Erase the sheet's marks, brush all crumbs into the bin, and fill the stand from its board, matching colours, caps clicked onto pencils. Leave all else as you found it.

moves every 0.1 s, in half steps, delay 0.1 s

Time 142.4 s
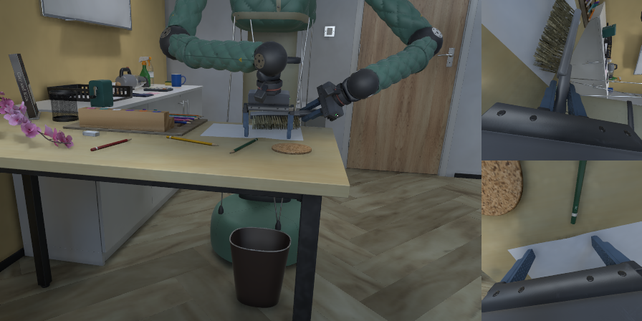C516 R522552506502598519401500512110e443485595 L553542552430552548487424563022e676479613

L491496562
L492494558
L494494552
L495494538
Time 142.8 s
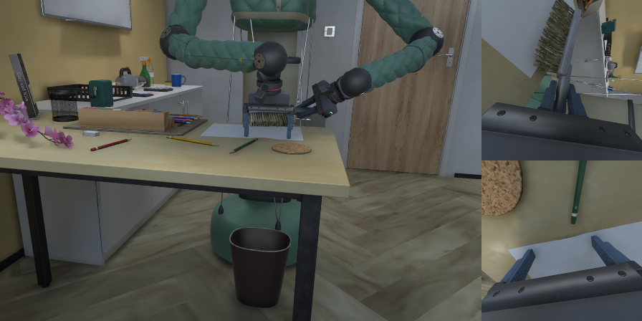C516 R522552506502598519401500512110e443485594 L552542562430552548487424563022e679478617

L495494528
L497494520
L497496520
L497496520
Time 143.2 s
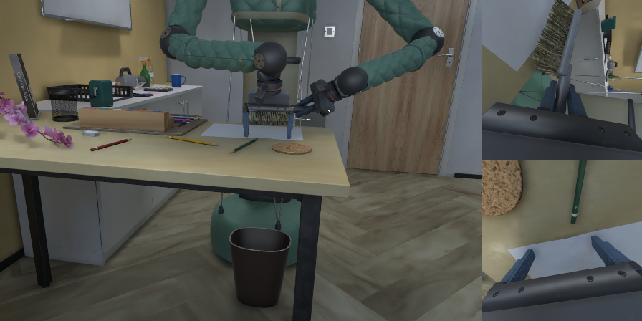C516 R522552506502598519401500512110e443485594 L551542568430552548487424563022e681477620

L495496519
L496496517
L496496517
L498496518
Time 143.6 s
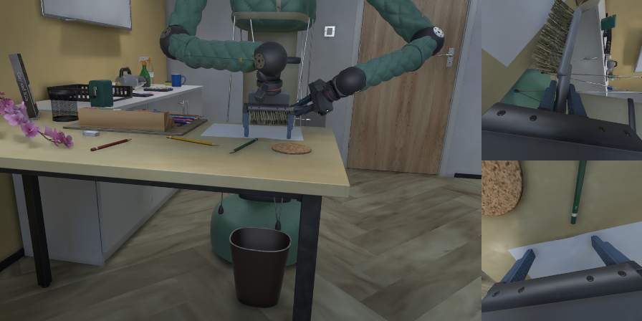C516 R522552506502598519401500512110e443485594 L551542571430552548487424563022e682477622

L498496518
L496496517
L496498517
L498498518
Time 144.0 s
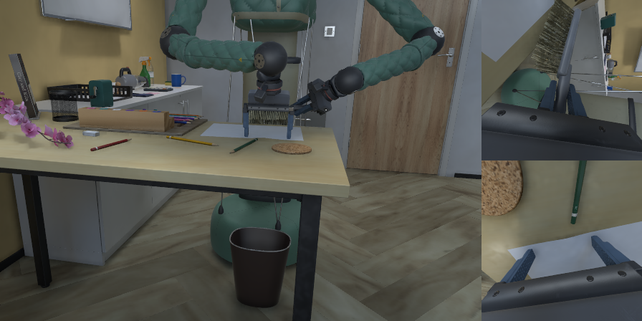C516 R522552506502598519401500512110e443485594 L550542575430552548487424563022e683477624

L498496518
L498496518
L496496517
L496496517
